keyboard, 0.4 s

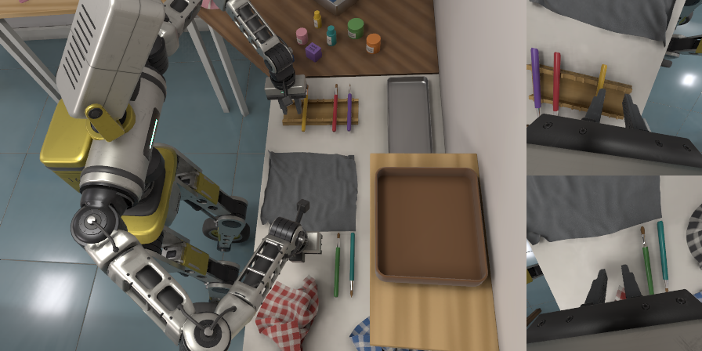R -94 1164 387, 13 98 14, 99 -11 -11, 26. L -117 1154 818, 5 99 -9, -99 6 11, 32. Base. Camera 1222, -15 88 46, 98 17 0

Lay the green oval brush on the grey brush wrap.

R> d47 f5 s22 k5 e1 j1 L> d24 f4 w18 i3 j2
